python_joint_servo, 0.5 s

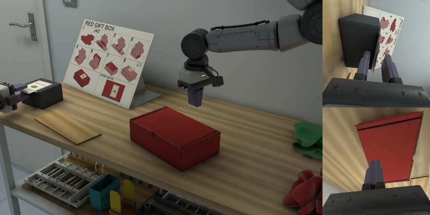R joints -5 50 -75 129 6 -79 26, 85 -197 1014, 0 0 -100, -81 59 0, 0. L joints -5 41 -65 36 -130 -84 100, 235 471 926, 94 -35 0, 0 0 100, 28. Torso joints 684. Base. Camera -956 -331 1472, 89 20 -42, 22 -98 0
right.servo_j([-0.090, 0.881, -1.315, 2.252, 0.110, -1.374, 0.445])
right.gripper.move(0.000)
left.servo_j([-0.083, 0.722, -1.139, 0.635, -2.272, -1.458, 1.748])
left.gripper.move(0.028)
torso.move(0.684)
base.move(0.000, 0.000, 0.000)

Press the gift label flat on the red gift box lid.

left.servo_j([-0.081, 0.721, -1.139, 0.637, -2.272, -1.456, 1.749])
left.gripper.move(0.000)
